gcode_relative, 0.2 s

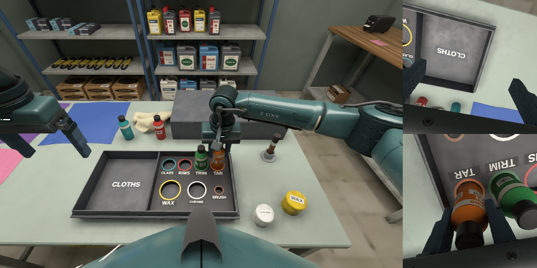R 469 -57 90, 1 0 -100, 1 100 0, 40. L 339 303 260, 0 0 -100, 0 100 0, 110. Base. Head 0 45. Camera 111 0 539, 71 0 -71, 0 -100 0

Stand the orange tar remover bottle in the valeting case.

T1 G91 G1 X-0.1 Y0.0 Z-6.6 A0.0 B0.0 C0.0 S36.5
